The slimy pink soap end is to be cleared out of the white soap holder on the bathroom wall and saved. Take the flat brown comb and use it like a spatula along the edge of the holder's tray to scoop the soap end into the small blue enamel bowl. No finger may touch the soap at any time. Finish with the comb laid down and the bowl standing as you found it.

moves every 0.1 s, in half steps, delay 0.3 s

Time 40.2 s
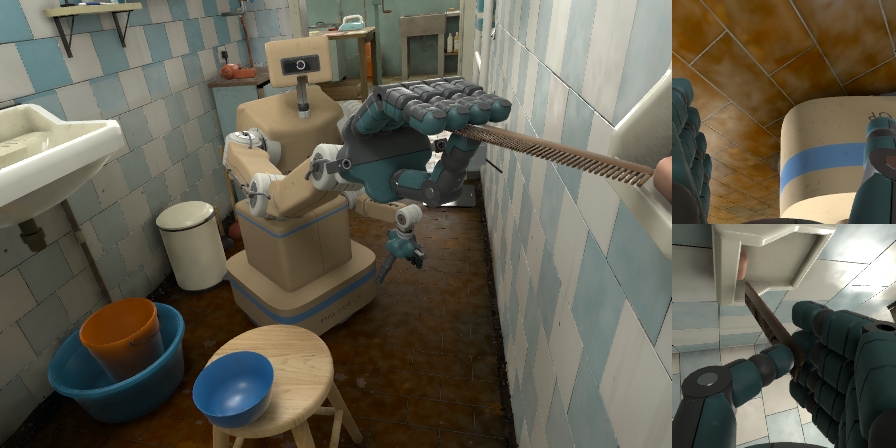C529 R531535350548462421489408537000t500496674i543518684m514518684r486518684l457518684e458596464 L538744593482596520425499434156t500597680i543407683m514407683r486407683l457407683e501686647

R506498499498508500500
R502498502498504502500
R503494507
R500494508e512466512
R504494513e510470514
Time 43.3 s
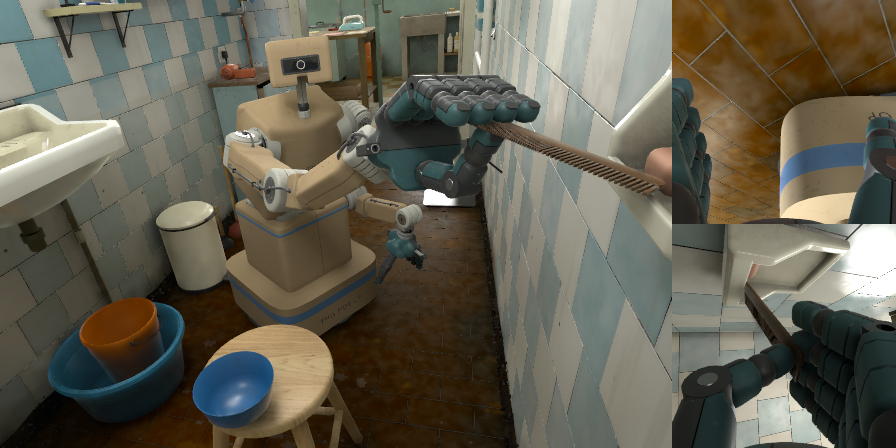C529 R538536354540465415499407538000t500496674i543518684m514518684r486518684l457518684e466595468 L538744592482596519425499434156t500597680i543407683m514407683r486407683l457407683e501686646

R475516501493488482500
R473512501494484480500
R473508501497482483500
R476506499499482484500
R482500501500484488500
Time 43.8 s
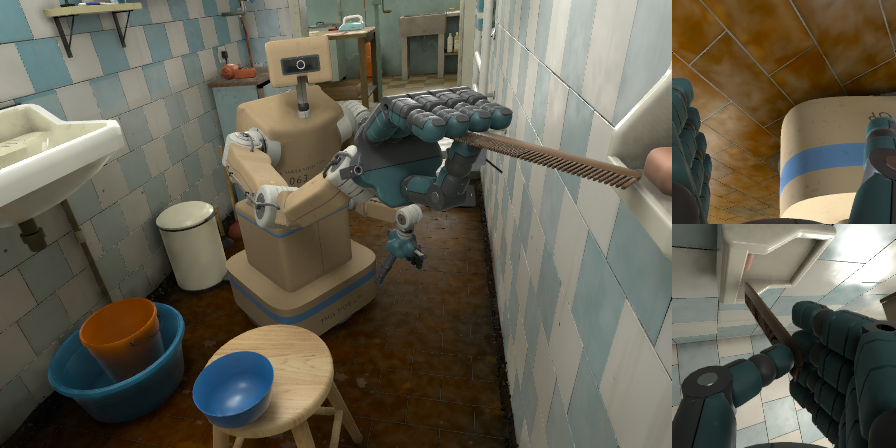C529 R532539354543455421482411541000t500496674i543518684m514518684r486518684l457518684e458605465 L538744592482596519425499434156t500597680i543407683m514407683r486407683l457407683e501686647

R487498502501486492500
R489496504505488495500
R487494504505490495500
R485490503505490493500
R487490502507486493500
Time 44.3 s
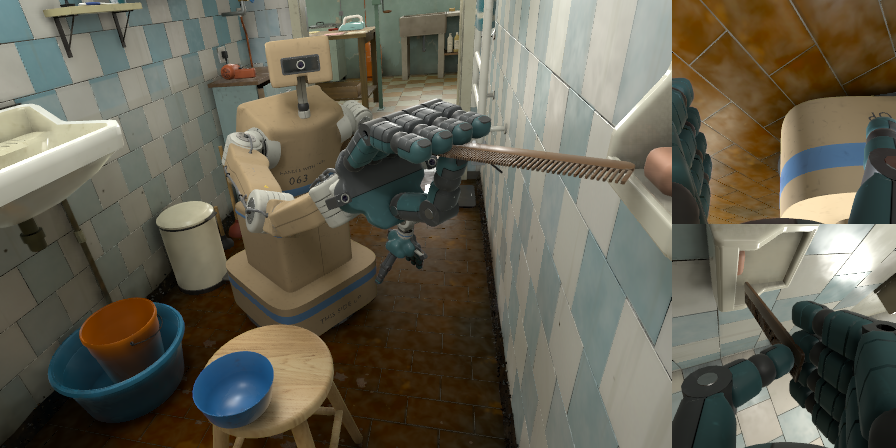C529 R529541352549452427469412537000t500496674i543518684m514518684r486518684l457518684e454606463 L538744592482596519425499434156t500597680i543407683m514407683r486407683l457407683e501686647

R492490500509484494500
R492490500514482492500
R490488498518480493500
R492490499518482493500
R496490501515488495500
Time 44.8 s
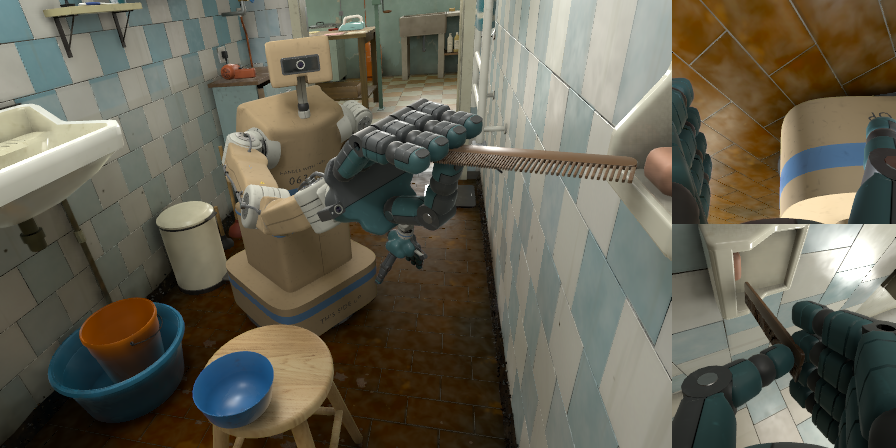C529 R527541349555453430459413527000t500496674i543518684m514518684r486518684l457518684e452602462 L538744592482596519425499434156t500597680i543407683m514407683r486407683l457407683e501686646

R499494504511494498500
hold
hold
R496494511500500500500
hold
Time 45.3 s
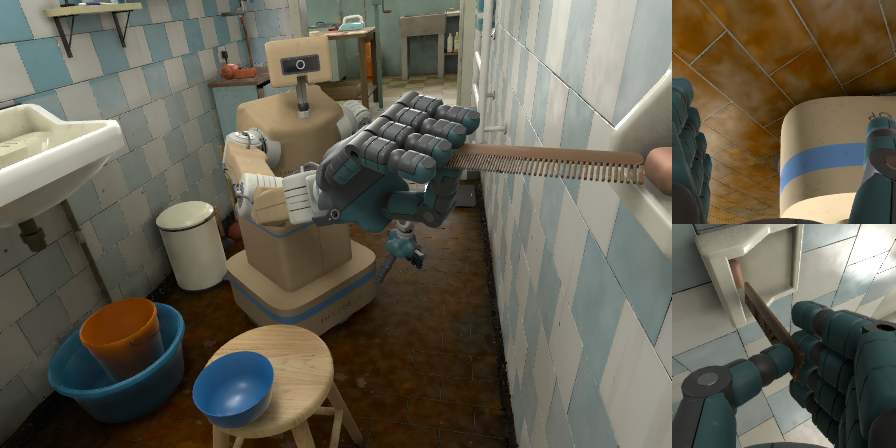C529 R527540346561460432453412511000t500496674i543518684m514518684r486518684l457518684e451595462 L538744592482596519425499434156t500597680i543407683m514407683r486407683l457407683e501686647

R500494510
R504496509
R507496507
R505496507
R504492513500500498500
R505494515
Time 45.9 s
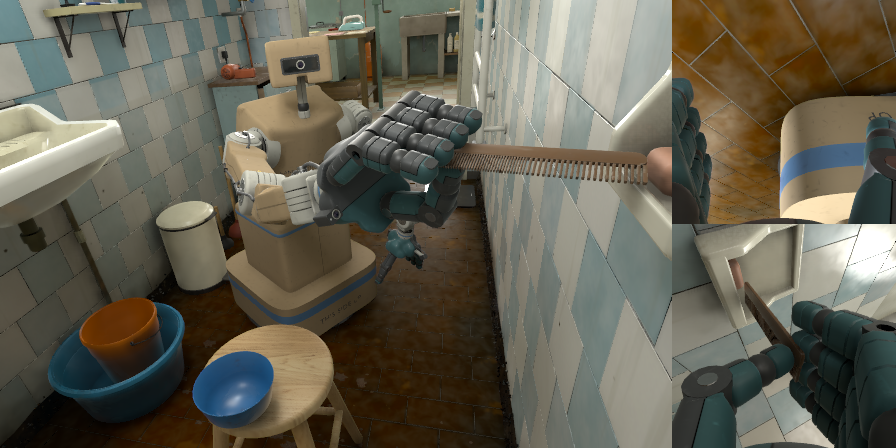C529 R528540346561460432453412510000t500496674i543518684m514518684r486518684l457518684e453592462 L538744592482596519425499434156t500597680i543407683m514407683r486407683l457407683e501686647

R504496519
R504496521
hold
hold
R503494517
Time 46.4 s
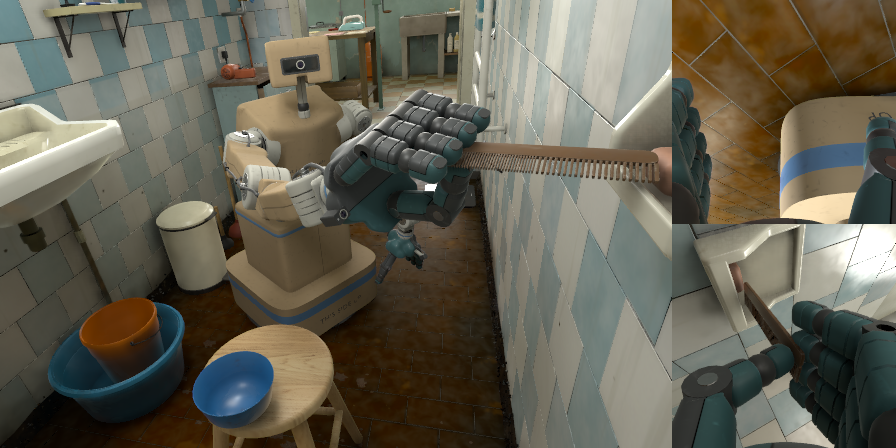C529 R529540346560459431453413510000t500496674i543518684m514518684r486518684l457518684e454591463 L538744592482596519425499434156t500597680i543407683m514407683r486407683l457407683e501686646

R503494519
R503492519
R503490517
hold
hold
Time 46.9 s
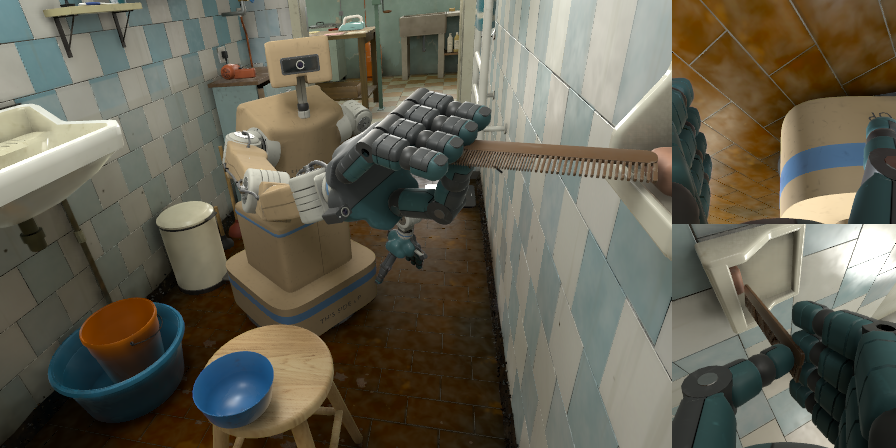C529 R530540347560459431453413511000t500496674i543518684m514518684r486518684l457518684e454593463 L538744592482596519425499434156t500597680i543407683m514407683r486407683l457407683e501686647

hold
hold
R494494511
R496494511500498502500
R493494513
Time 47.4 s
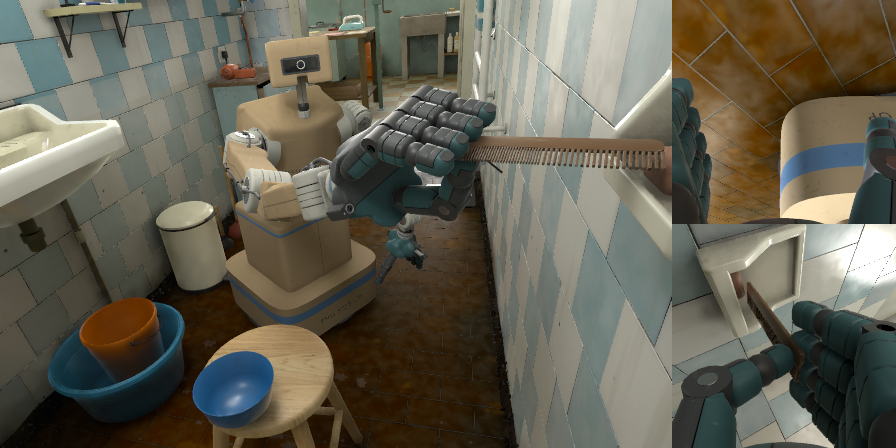C529 R531539348560459432453413510000t500496674i543518684m514518684r486518684l457518684e454593463 L539744593482596519425499434156t500597680i543407683m514407683r486407683l457407683e501686647

R487496516
R483500515
R482502511
R484502507
R491500502
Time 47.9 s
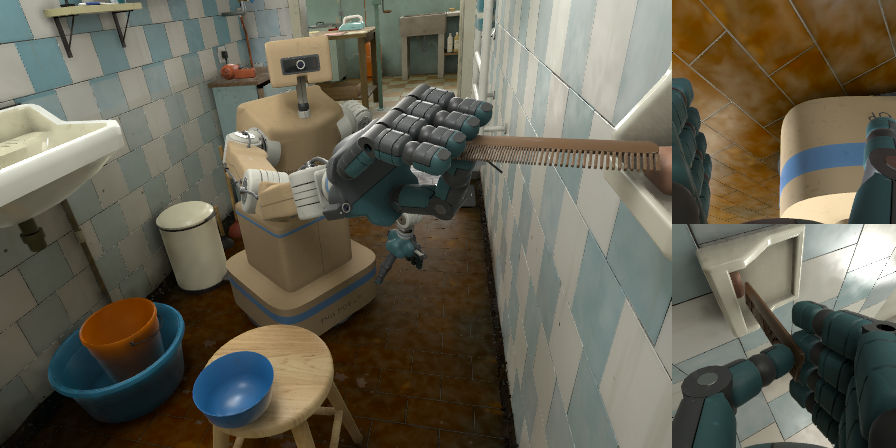C529 R530539348561460432453412510000t500496674i543518684m514518684r486518684l457518684e453594462 L538744592482596519425499434156t500597680i543407683m514407683r486407683l457407683e501686646

R498500502
R505496505
R504496509
R502494511
R502496511500502500500
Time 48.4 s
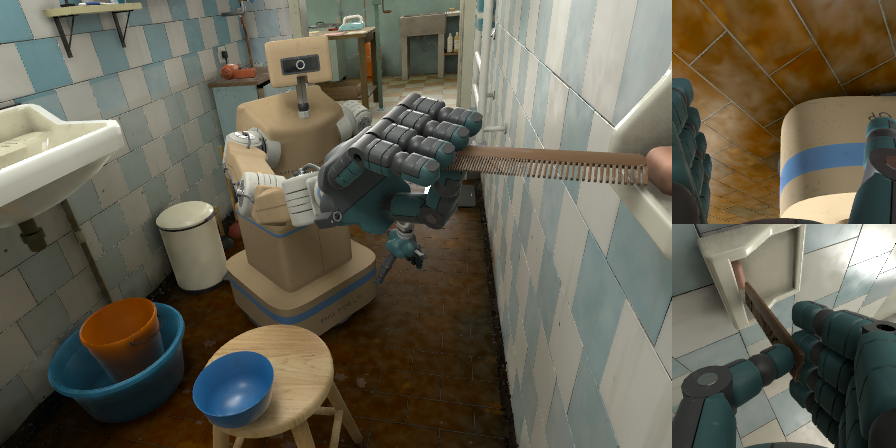C529 R528541346561459432453412510000t500496674i543518684m514518684r486518684l457518684e452594462 L538744592482596519425499434156t500597680i543407683m514407683r486407683l457407683e501686647

R504496513
R503496515
hold
R501496515
hold
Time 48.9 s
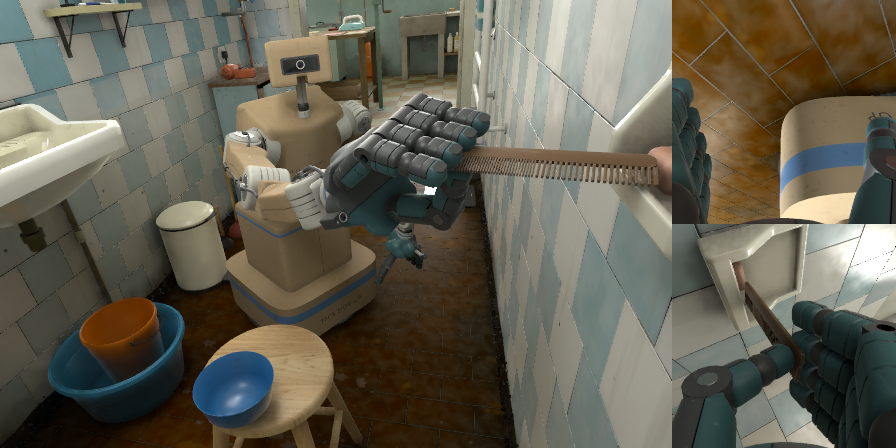C529 R529541346561459432453412511000t500496674i543518684m514518684r486518684l457518684e454591463 L538744592482596519425499434156t500597680i543407683m514407683r486407683l457407683e501686646

hold
R501492515
R503490517
R503488517
hold
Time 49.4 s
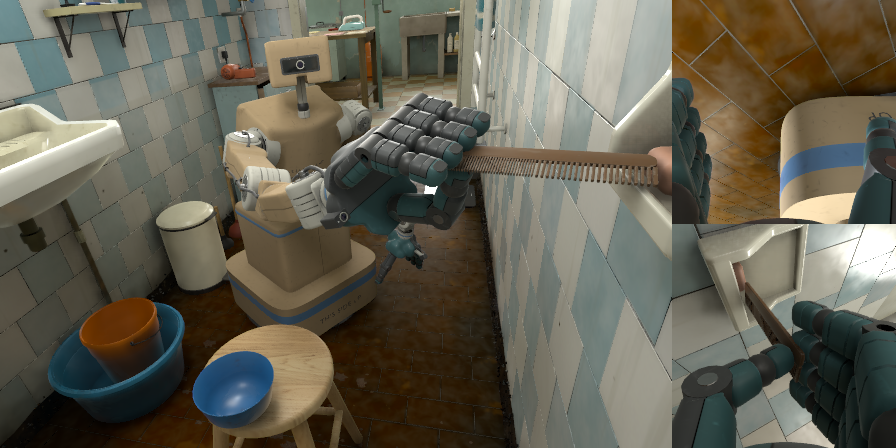C529 R529541346560459432453412511000t500496674i543518684m514518684r486518684l457518684e454591463 L538744592482596519425499434156t500597680i543407683m514407683r486407683l457407683e501686647

R503492515
hold
hold
hold
R495498513
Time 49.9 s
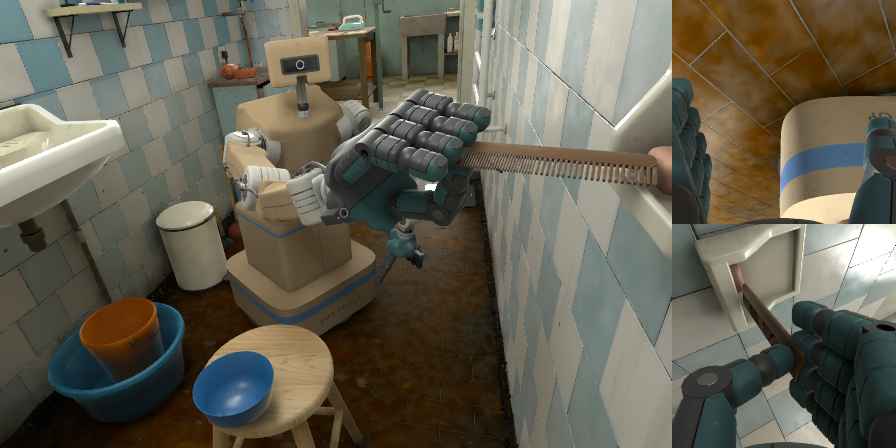C529 R529540346560459431453412511000t500496674i543518684m514518684r486518684l457518684e454591463 L538744592482596520425499434156t500597680i543407683m514407683r486407683l457407683e501686647

R492500511500498498500
R491506513502498488500
R496510520504500480500
R500514520508500477500
R500508520511498476500
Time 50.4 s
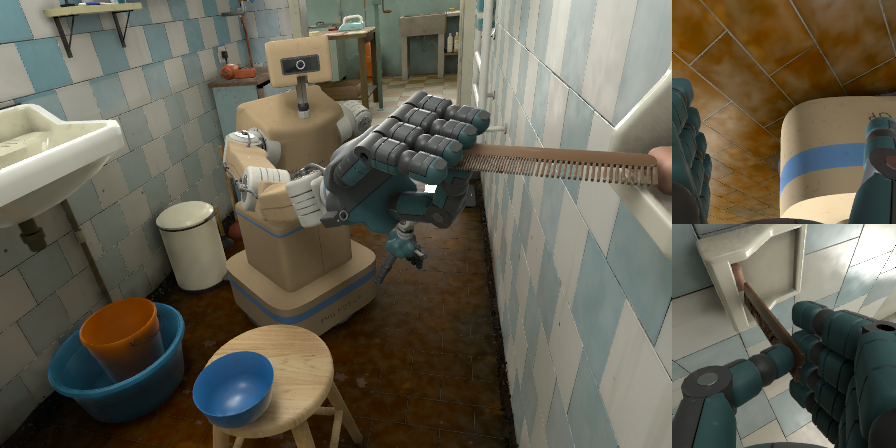C529 R529540346560459432452413510000t500496674i543518684m514518684r486518684l457518684e454592463 L538744592482596519425499434156t500597680i543407683m514407683r486407683l457407683e501686647

R498502520512498478500
R501502516516496481500 L500498502
R501500515516494483500
R497494514515494485500
R493492513517492487500
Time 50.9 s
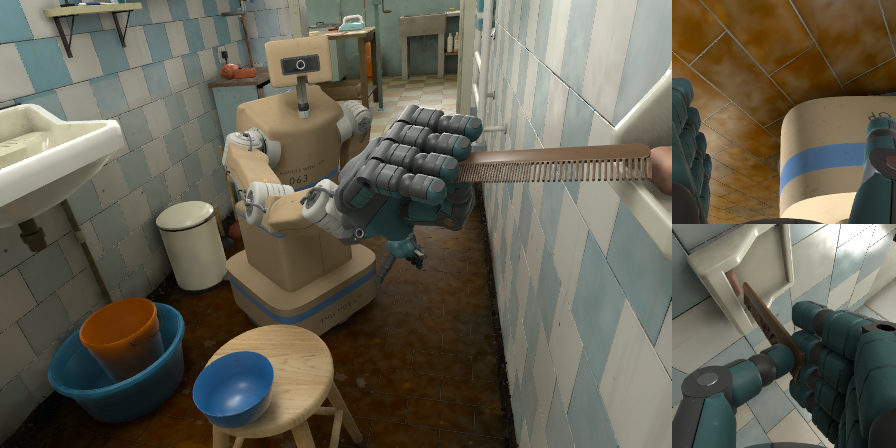C529 R530544348552454428435424501000t500496674i543518684m514518684r486518684l457518684e455601463 L538744592482596519424499434156t500597680i543407683m514407683r486407683l457407683e501686646

R494490511516490489500
R491490504516486491500
R492488499516484493500
R494492499518480491500
R497492504520478490500
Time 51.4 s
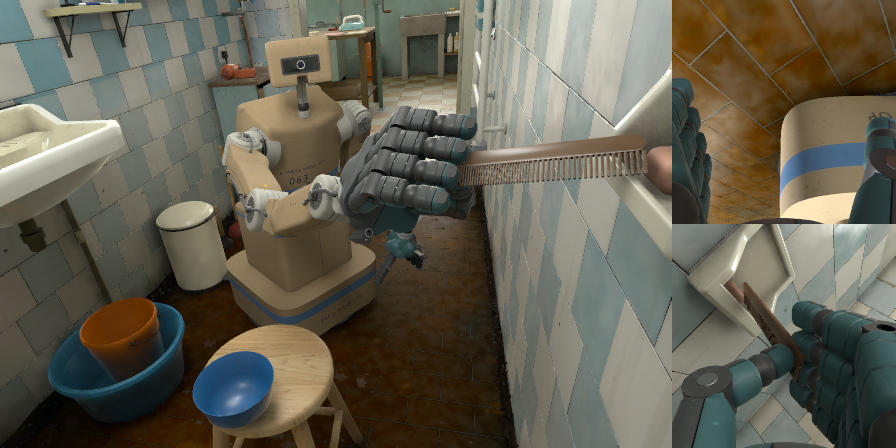C529 R530545350551459425426434486000t500496674i543518684m514518684r486518684l457518684e454605463 L538744593482596519425499434156t500597680i543407683m514407683r486407683l457407683e501686647

R497492506516482491500
R496490511
hold
hold
hold
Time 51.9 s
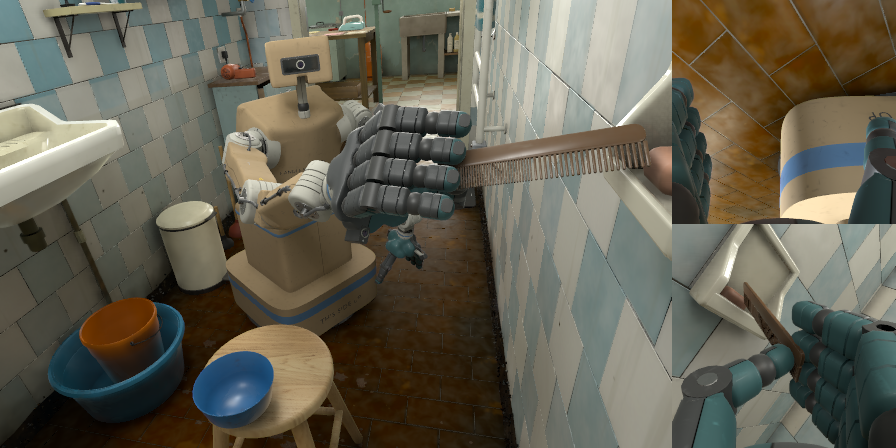C529 R529544347559465427425443467000t500496674i543518684m514518684r486518684l457518684e452599462 L538744593482596519425499434156t500597680i543407683m514407683r486407683l457407683e501686647

hold
hold
R500496512
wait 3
R502496511
R504496509
R508494510500500502500
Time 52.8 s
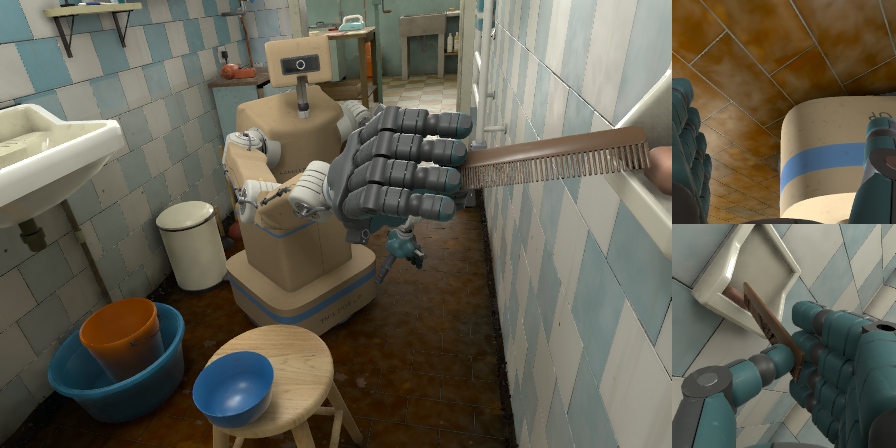C529 R529544347559465427425442467000t500496674i543518684m514518684r486518684l457518684e452599462 L538744593482596520425499434156t500597680i543407683m514407683r486407683l457407683e501686647

R508490514501500504500
R509486518501500506500
R507486518503500507500
R505482515502498509500
R502476513504498513500 L500498500
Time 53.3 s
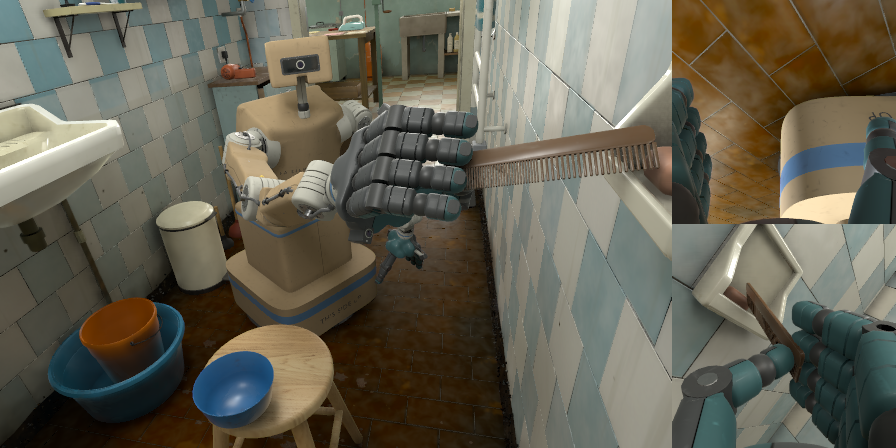C529 R530544347559466427426442467000t500496674i543518684m514518684r486518684l457518684e453597462 L538744593482596519425499434156t500597680i543407683m514407683r486407683l457407683e501686647

R500472512503500515500
R495472513501502515500
R497478514497504516500
R497480514491504515500
R500486512492502511500
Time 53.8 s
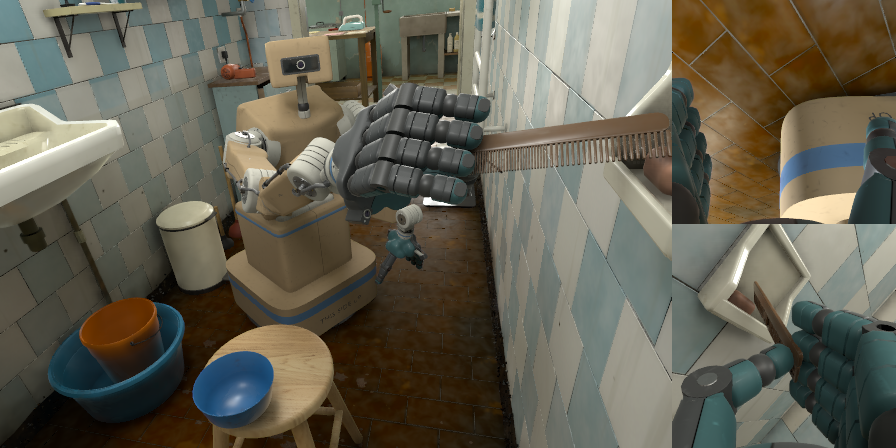C529 R532539348562473426432436465000t500496674i543517684m514518684r486518684l457517683e454592463 L538744593482596519425499434156t500597680i543407683m514407683r486407683l457407683e501686647

hold
hold
hold
hold
hold
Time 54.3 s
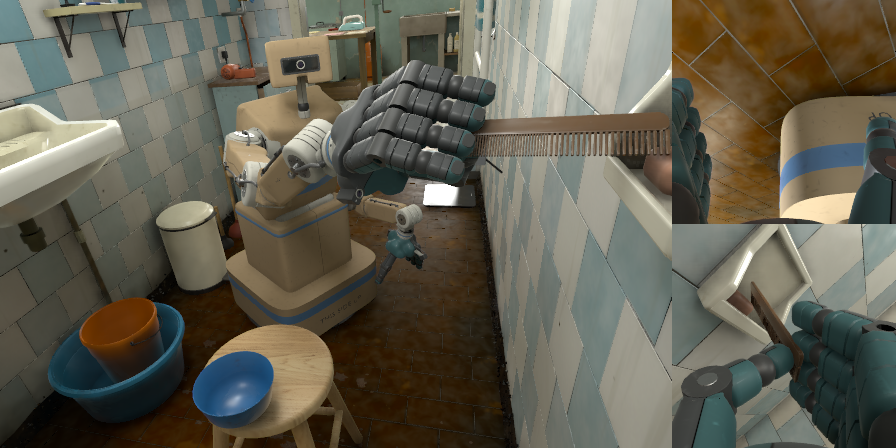C529 R532536349563477426438427470000t500496674i543517684m514518684r486518684l457517684e454589463 L538744592482596520425499434156t500597680i543407683m514407683r486407683l457407683e501686646

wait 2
R486500508499498496500
R477508504500494492500
R478516500498492489500
R486516499496490489500
R492516499498490489500
R494510499498494489500
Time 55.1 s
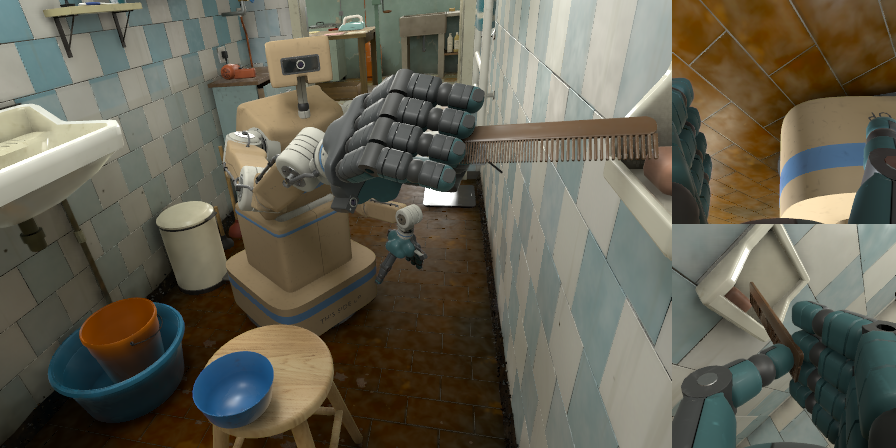C529 R529538348564474428436430468000t500496674i543517684m514518684r486518684l457517684e452591462 L538744592482596519425499434156t500597680i543407683m514407683r486407683l457407683e501686646

R495502505
hold
hold
hold
Rt500516490i500496500m500496500r500496500l500496500
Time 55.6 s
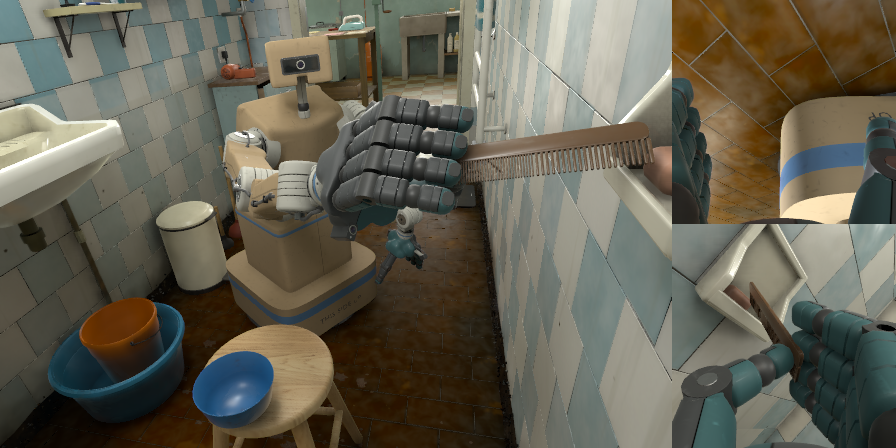C529 R528542346566468432433434466000t500496674i543517684m514518684r486518684l457517684e451591462 L538744592482596519425499434156t500597680i543407683m514407683r486407683l457407683e501686647

Ri500494500m500494500r500494500l500494500
Ri500494500m500494500r500494500l500494500
Ri500492498m500492498r500492498l500492498
Ri500490496m500490496r500490496l500490496
hold
hold
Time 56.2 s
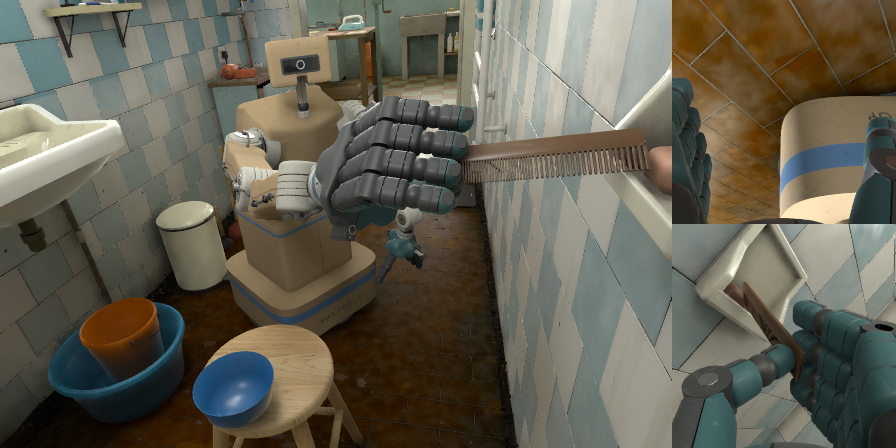C529 R528542346566468432433434466000t500496674i543518685m514518685r486518685l457518685e451591462 L538744592482596520425499434156t500597680i543407683m514407683r486407683l457407683e501686646

Ri500498499m500498499r500498499l500498499
Ri500496498m500496498r500496498l500496498
hold
Ri500493497m500493497r500493497l500493497
Ri500491496m500491496r500491496l500491496
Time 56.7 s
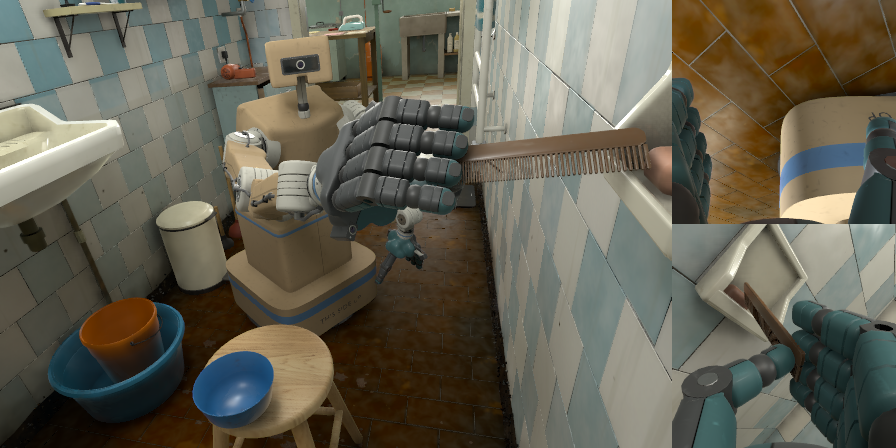C529 R528542346566468432433434466000t500497673i543519685m514519685r486519685l457518685e451591462 L538744592482596519425499434156t500597680i543407683m514407683r486407683l457407683e501686646

Rt500515490i500489496m500489496r500489496l500489496
R502496511i500489496m500489496r500489496l500489496
R506496509
R508494512
R504492513
R504492513
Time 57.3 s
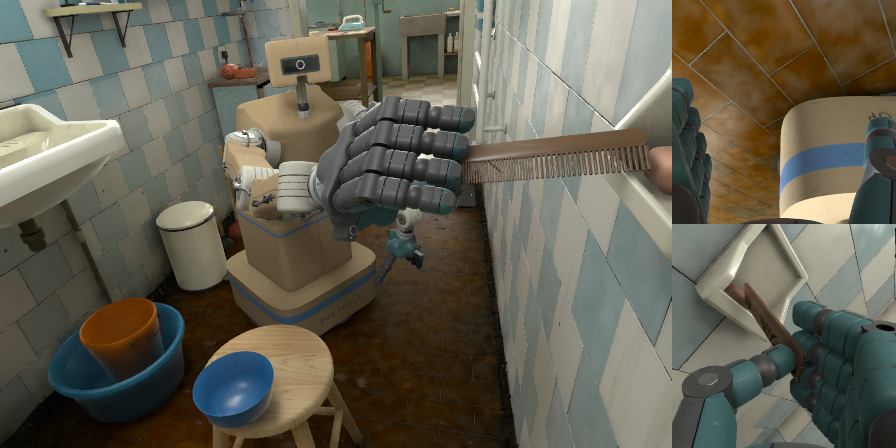C529 R529542345566468432433434466000t500497673i543518684m514518684r486518684l457518684e451591462 L538744592482596519425499434156t500597680i543407683m514407683r486407683l457407683e501686646

R506490513502498502500
R507486516501498506500
R507484518500500508500
R507484518500502510500
R506484520498502510500
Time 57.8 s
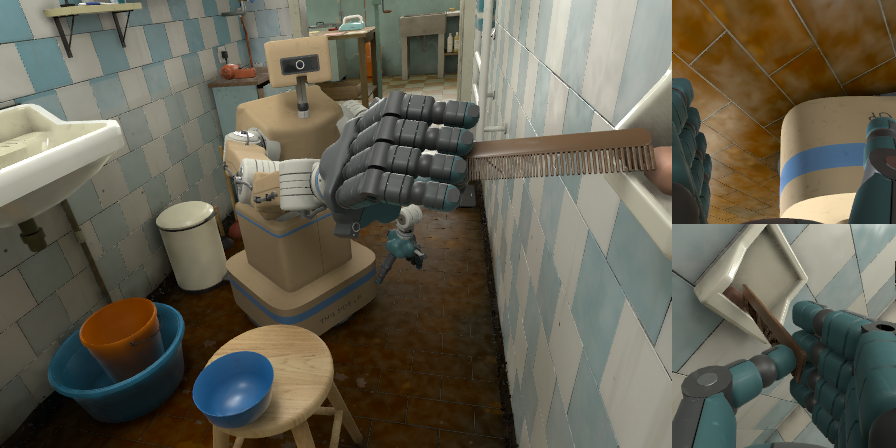C529 R529541345566469432433434466000t500497672i543518684m514518684r486518684l457518684e453587463 L538744592482596519425499434156t500597680i543407683m514407683r486407683l457407683e501686646

R508482520496502511500
R507484518493502513500
R508482520491502515500
R508488520491502513500
R509492518495502507500
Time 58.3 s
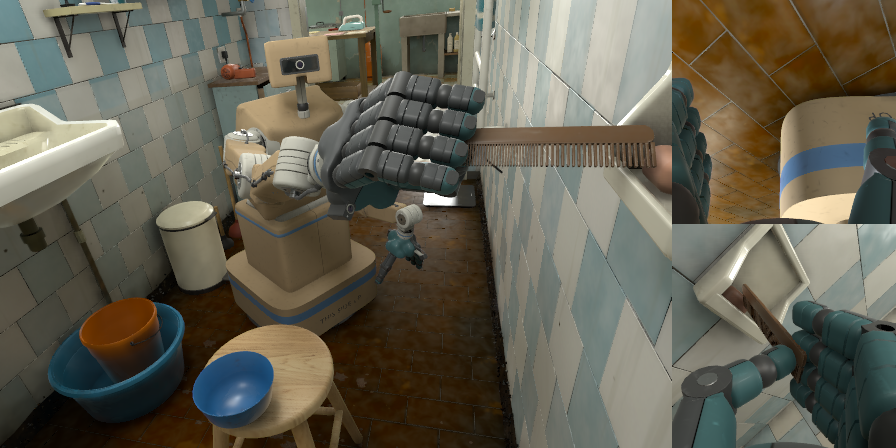C529 R529537346567473430439427469000t500498672i543518684m514518684r486518684l457518684e453584463 L538744592482596519425499434156t500597680i543407683m514407683r486407683l457407683e501686647

hold
R508500514500498502500
hold
hold
hold
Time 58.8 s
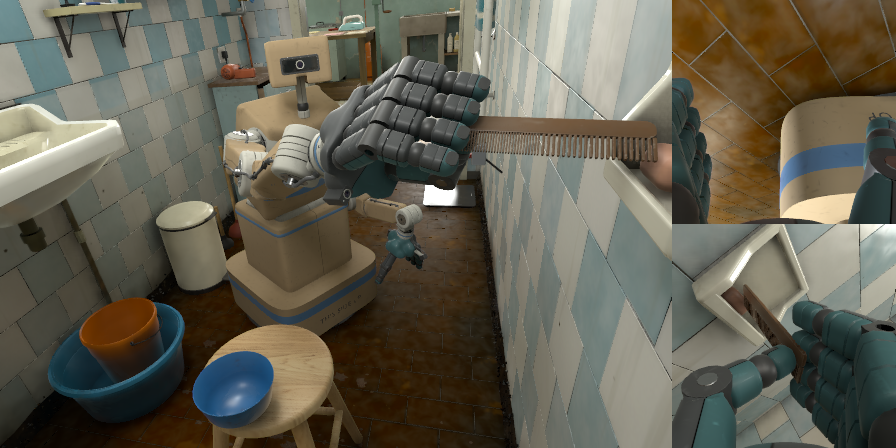C529 R530535347567474430443422474000t500498672i543518684m514518684r486518684l457518684e453583463 L538744592482596520425499434156t500597680i543407683m514407683r486407683l457407683e501686646

hold
hold
hold
hold
hold
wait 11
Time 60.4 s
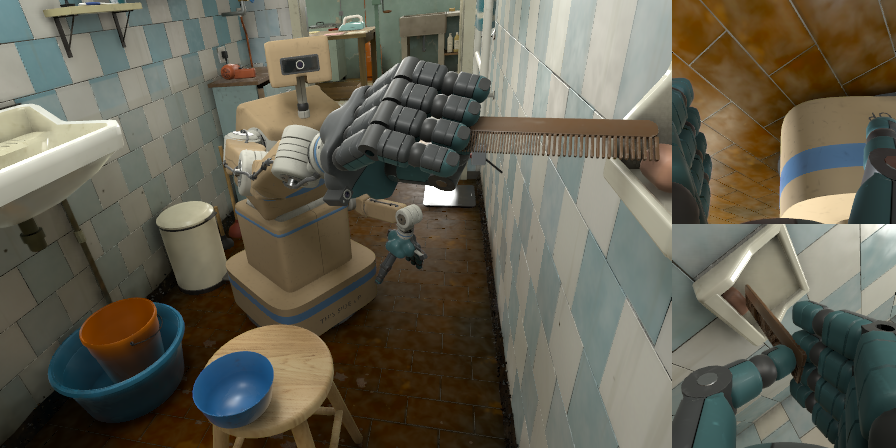C529 R530535347567474430443422474000t500498672i543518684m514518684r486518684l457518684e453582463 L538744592482596519425499434156t500597680i543407683m514407683r486407683l457407683e501686646

hold
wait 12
R506488513505500505500
R507480516508500510500
R512476521510500510500
R512480521512504510500
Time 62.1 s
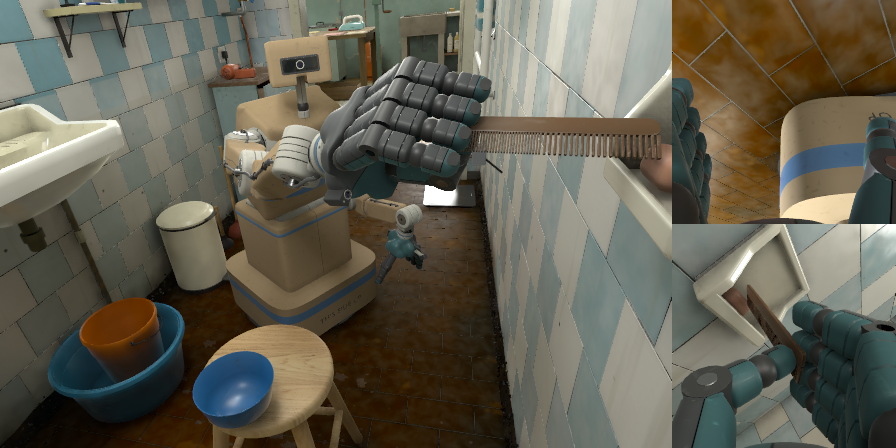C529 R530535347567474430443422474000t500497672i543518684m514518684r486518684l457518684e453582464 L538744592482596519425499434156t500597680i543407683m514407683r486407683l457407683e501686646

R512482521512506510500
R510484520508508510500
R505490517
hold
hold
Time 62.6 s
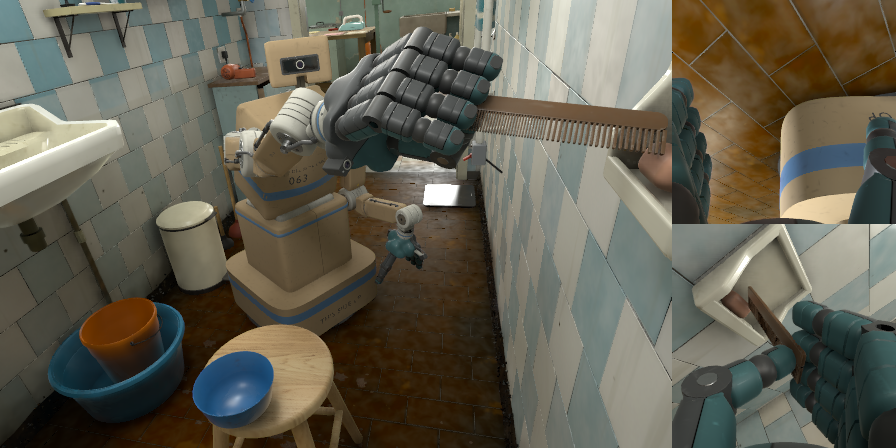C529 R532529349566487426449420469000t500497672i543518684m514518684r486518684l457518684e457570468 L538744592482596519425499434156t500597680i543407683m514407683r486407683l457407683e501686646

hold
R502500513497500504500
R503500515493500505500
R503500515493500505500
R504500513493500505500
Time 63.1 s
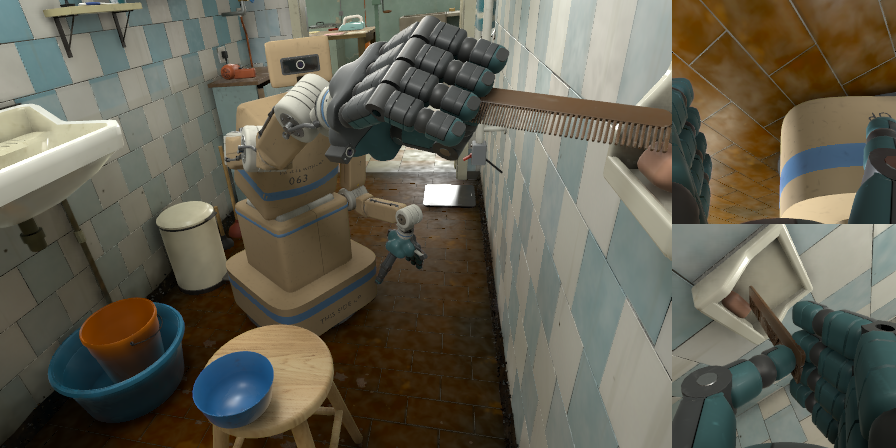C529 R532528349564488424450419470000t500497672i543518684m514518684r486518684l457518684e457570468 L538744592482596519425499434156t500597680i543407683m514407683r486407683l457407683e501686646

R504498513493500503500
R504500513495500503500
R502500511498500502500
hold
hold
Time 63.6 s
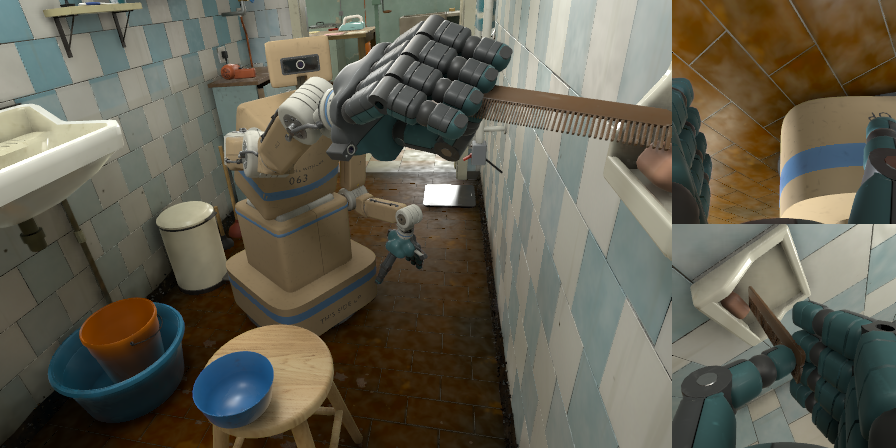C529 R533528350564485424452415476000t500497672i543518684m514518684r486518684l457518684e457573467 L538744592482596519425499434156t500597680i543407683m514407683r486407683l457407683e501686646

hold
R496498511
hold
hold
R494496511
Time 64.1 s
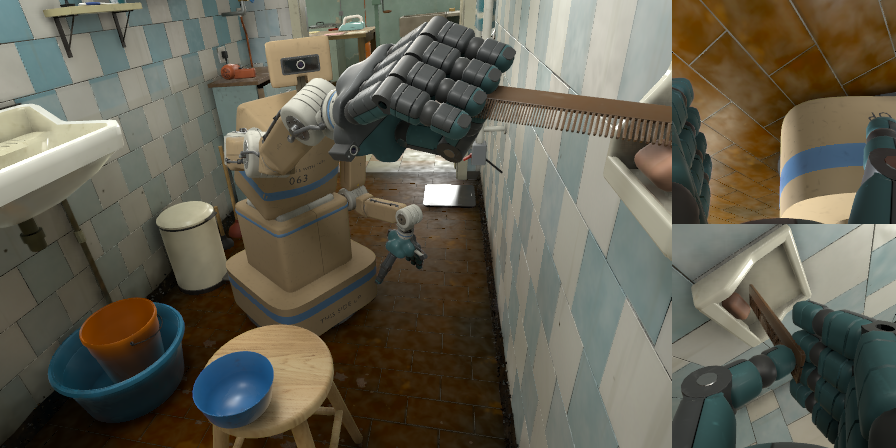C529 R534528350564485424453415477000t500497672i543518684m514518684r486518684l457518684e457573467 L538744592482596519425499434156t500597680i543407683m514407683r486407683l457407683e501686646

R489494514
R481492517497502504500
R474492517495504507500
R475488522491508515500
R481486525488512520500
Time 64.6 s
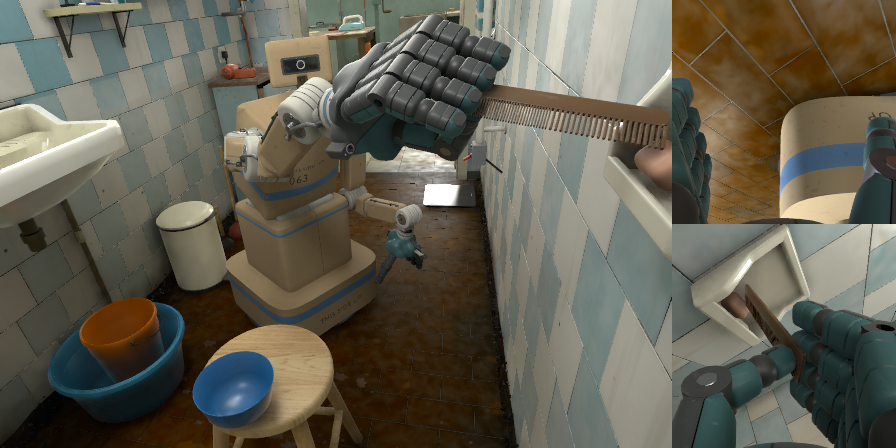C529 R532528350564485424453415477000t500497672i543518684m514518684r486518684l457518684e457575466 L538744592482596519425499434156t500597680i543407683m514407683r486407683l457407683e501686646

R491484527485512524500
R497486524485512528500
R502484523484512530500
R504484521484512530500
R508484520484512530500
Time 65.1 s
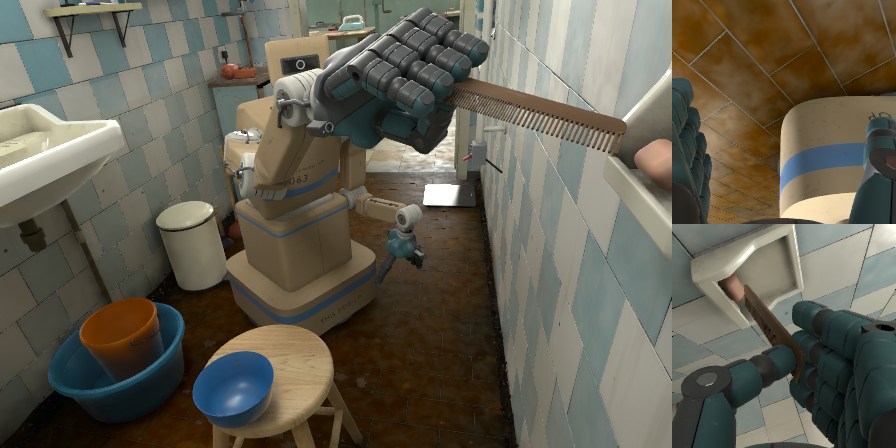C529 R528525356558488420469405491000t500497672i543518684m514518684r486518684l457518684e454584464 L538744592482596519425499434156t500597680i543407683m514407683r486407683l457407683e501686646

R513486519486510532500
R517484518486510532500
R517486517486510532500
R521490516486508532500
R524490515485508534500
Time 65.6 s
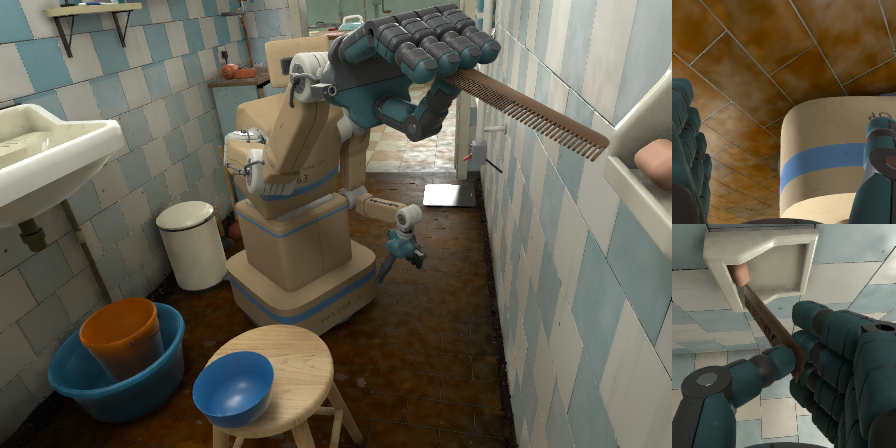C529 R530522359553492416494400506000t500497672i543518684m514518684r486518684l457518684e458582465 L538744592482596520425499434156t500597680i543407683m514407683r486407683l457407683e501686646

R524490515485508534500
R526490515487508534500
R526492513488506532500
R524492515488504530500
R518496512491504525500
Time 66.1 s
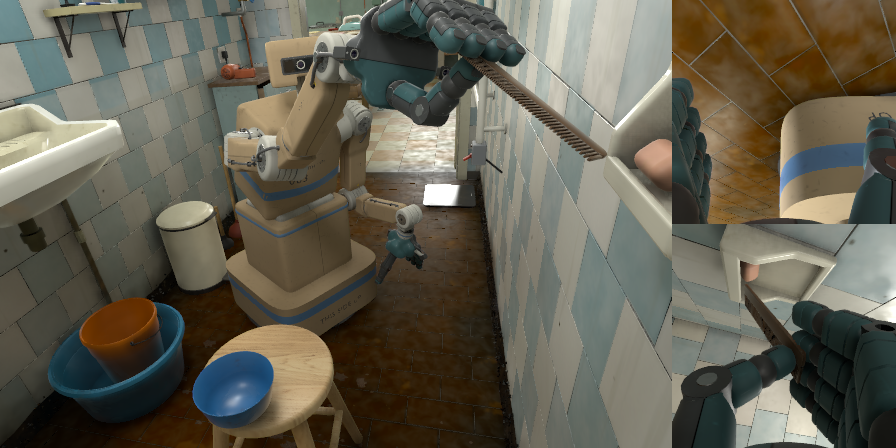C529 R536521362548497412526405518000t500497672i543518684m514518684r486518684l457518684e464577470 L538744592482596519425499434156t500597680i543407683m514407683r486407683l457407683e501686646

R513496509495502517500
R507496507496502509500
hold
hold
hold
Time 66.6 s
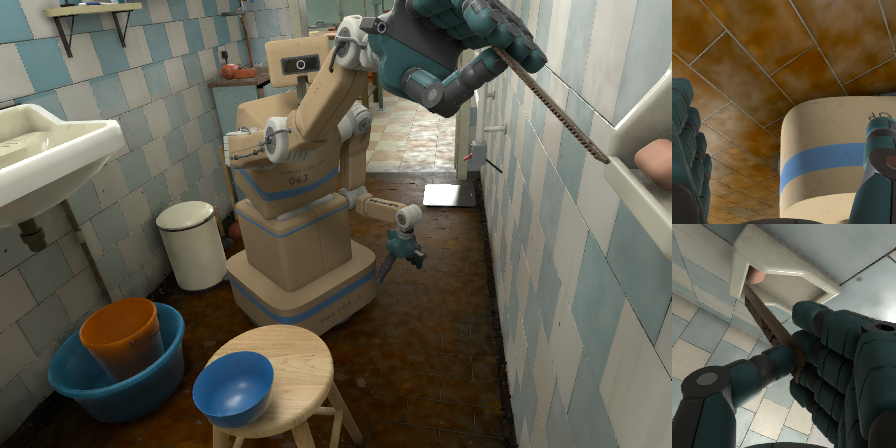C529 R542520364545500411548416524000t500497672i543518684m514518684r486518684l457518684e470568475 L538744592482596519425499434156t500597680i543407683m514407683r486407683l457407683e501686646

R500500502498496500500
R506504499496496501500
R509512498496498499500
R510514502496498497500
R508516500499500496500
